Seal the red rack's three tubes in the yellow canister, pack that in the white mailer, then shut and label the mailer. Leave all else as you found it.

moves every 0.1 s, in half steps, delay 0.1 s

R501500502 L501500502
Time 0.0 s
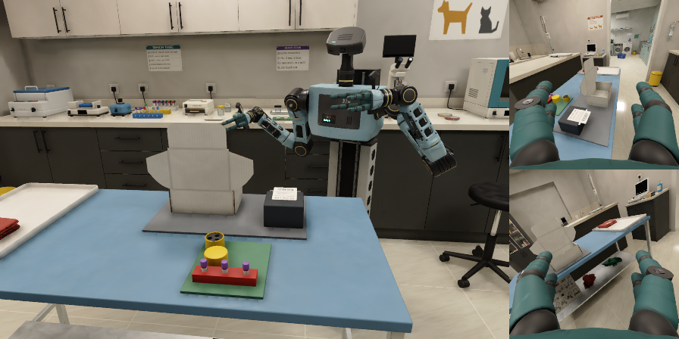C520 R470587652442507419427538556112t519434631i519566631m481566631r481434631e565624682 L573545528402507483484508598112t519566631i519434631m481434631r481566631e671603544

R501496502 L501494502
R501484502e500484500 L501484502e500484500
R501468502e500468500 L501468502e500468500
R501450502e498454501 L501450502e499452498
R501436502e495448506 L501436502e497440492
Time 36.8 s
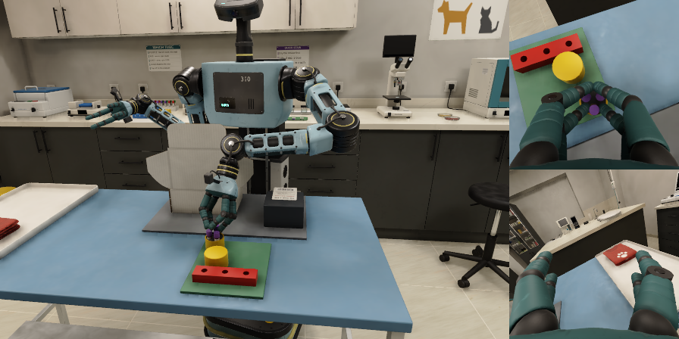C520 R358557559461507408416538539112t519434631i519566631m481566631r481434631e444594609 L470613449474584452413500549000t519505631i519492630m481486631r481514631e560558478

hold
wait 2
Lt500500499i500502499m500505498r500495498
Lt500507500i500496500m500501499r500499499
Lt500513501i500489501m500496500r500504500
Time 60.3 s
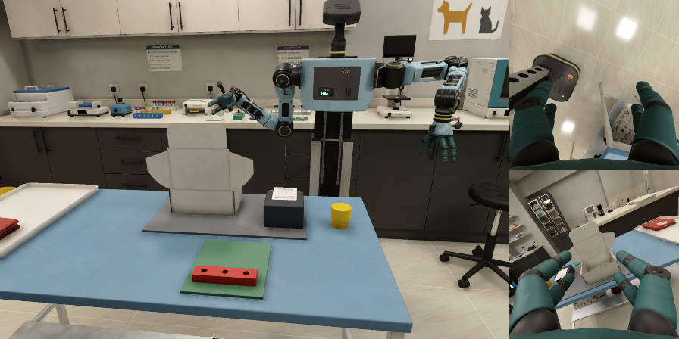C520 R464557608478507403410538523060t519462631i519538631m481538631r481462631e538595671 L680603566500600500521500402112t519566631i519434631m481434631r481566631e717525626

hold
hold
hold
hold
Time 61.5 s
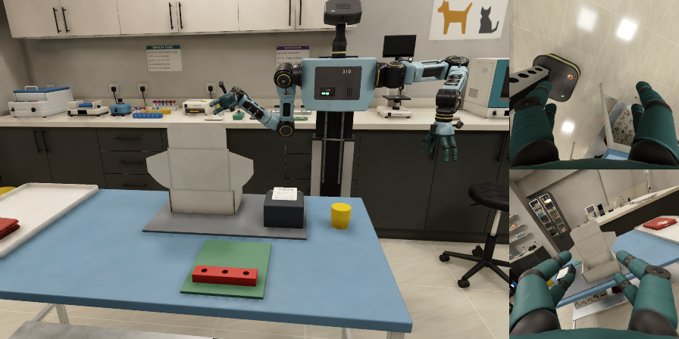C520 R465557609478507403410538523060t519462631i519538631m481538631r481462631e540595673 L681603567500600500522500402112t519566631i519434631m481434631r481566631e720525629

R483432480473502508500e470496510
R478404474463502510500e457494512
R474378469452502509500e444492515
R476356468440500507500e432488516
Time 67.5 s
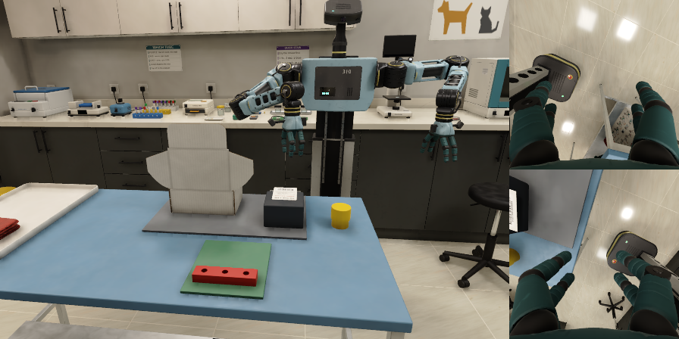C520 R536592551501600495475505597061t519461631i519538631m481538631r481462631e487559611 L682603567500600500522500402112t519566631i519434631m481434631r481566631e720525629

R537486510508474504500e513470468
hold
hold
R501498504
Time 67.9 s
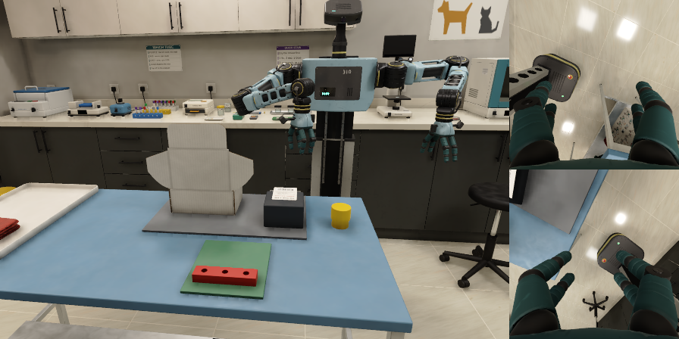C520 R543590552499600500462500592061t519461631i519538631m481538631r481462631e490553604 L682603567500600500522500402112t519566631i519434631m481434631r481566631e720525629

R500498503
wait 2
B503501500
B512504501
B525508503
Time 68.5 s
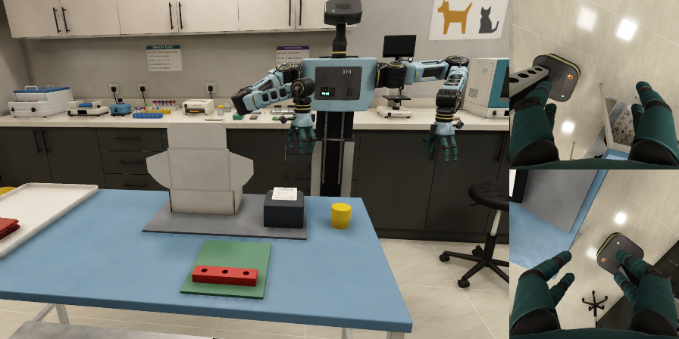C520 R543589552500600500461500592061t519461631i519538631m481538631r481462631e490553604 L682603566500600500522500402112t519566631i519434631m481434631r481566631e720525628

B537511504
B545514504
B549516504
B549516505
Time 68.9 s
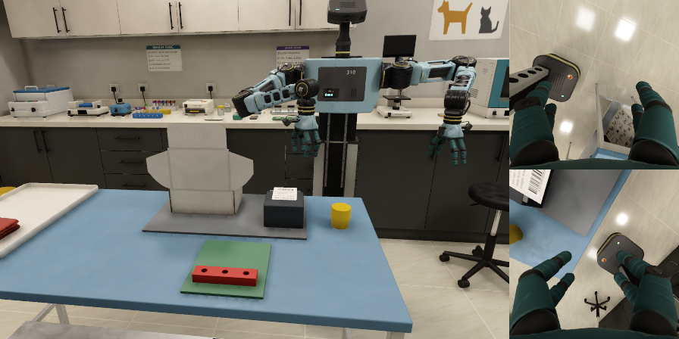C520 R545589540500600500460500592061t519461631i519538631m481538631r481462631e491553587 L683603555500600500523500403112t519566631i519434631m481434631r481566631e721525614

B546514505
B538512504
B528509503
B516505501
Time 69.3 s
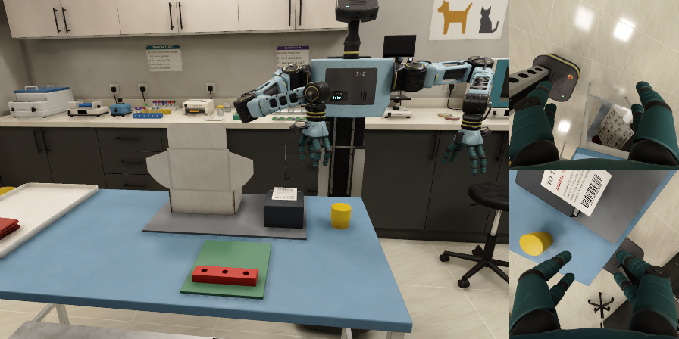C520 R549590514500600500459500591061t519461631i519538631m481538631r481462631e494553565 L687604531500600501524501403112t519566631i519434631m481434631r481566631e723525595

hold
hold
hold
hold
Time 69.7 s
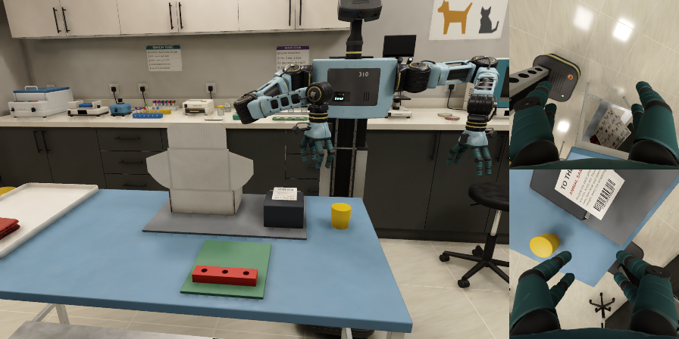C520 R549589511500600500459500591061t519461631i519538631m481538631r481462631e494553561 L687603528500600500524500403112t519566631i519434631m481434631r481566631e724525592

hold
hold
hold
hold
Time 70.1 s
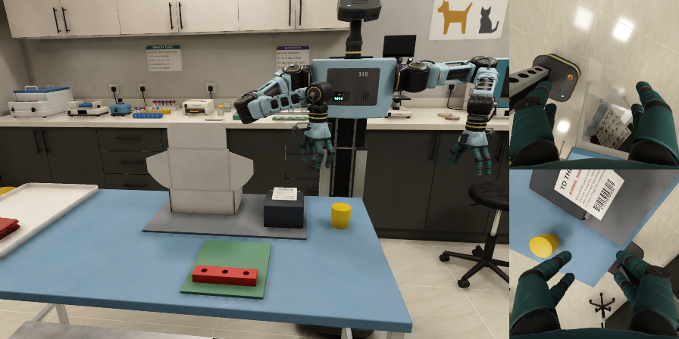C520 R549590510500600500459500591061t519461631i519538631m481538631r481462631e495553560 L687604528500600501524501403112t519566631i519434631m481434631r481566631e724525591

L498498504
L496500498
L490504490497496500500
L474508479496492501500e502498463
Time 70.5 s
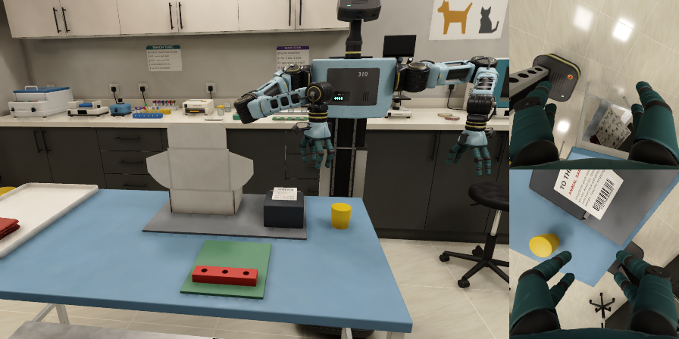C520 R549590510500600500459500591061t519461631i519538631m481538631r481462631e495553560 L687603528500600500524500403112t519566631i519434631m481434631r481566631e724525591

L456514468494486502500e503498440
L429522459493478508500e501504419
L397534453492472516500e495518401
L360544453492464526500e490538387
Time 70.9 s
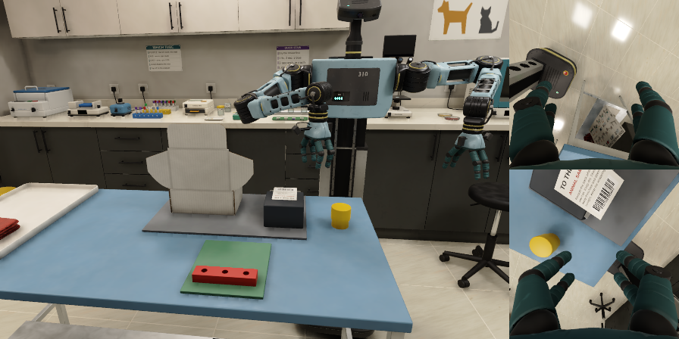C520 R549590510500600500459500591061t519461631i519538631m481538631r481462631e495553560 L681606523499600498531498405112t519566631i519434631m481434631r481566631e724525583

L320552463497456540500
L278552482505446554500e467586382
L244546505519434571500e452618396
L219528529537420585500e439648423
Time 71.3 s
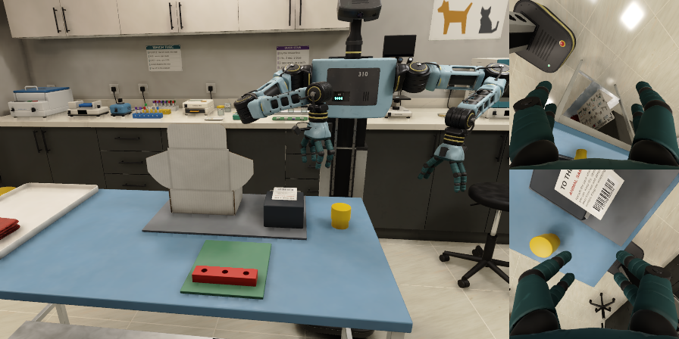C520 R549590510499600500459500591061t519461631i519538631m481538631r481462631e495553560 L655614516482598494552504415112t519566631i519434631m481434631r481566631e722533563

L212502547555406596500e427672460
L221470552575394603500e417684503
L251442542596386608500e408684547
L294424520613380607500e402672589
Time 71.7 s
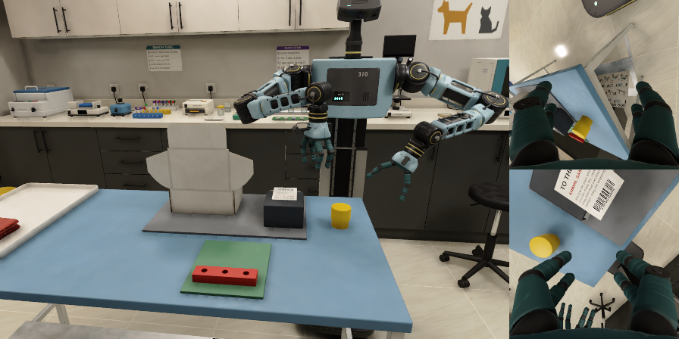C520 R549590510500600500459500591061t519461631i519538631m481538631r481462631e495553560 L608616521439579498571553455112t519566631i519434631m481434631r481566631e710559553

L348420491627380605500e398652624
L407432463631382601500e396624648
L461456442629388595500e399594661
L508486431622394589500e403564663
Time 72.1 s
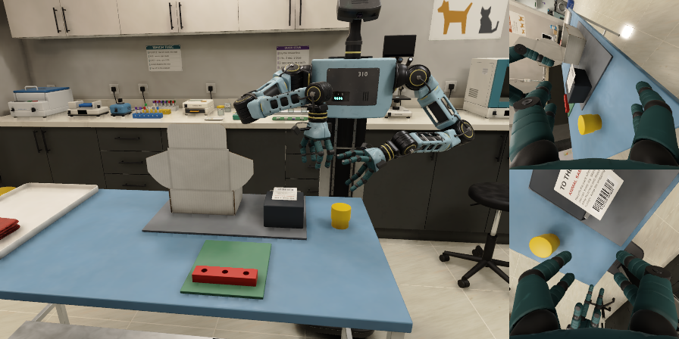C520 R549590510500600500459500591061t519461631i519538631m481538631r481462631e495553561 L578603522409537485528585544112t519566631i519434631m481434631r481566631e694585569

L542514433610402580500e409536656
L565534443596412568500e419516641
L573546457581426557500
L568546474561440544500
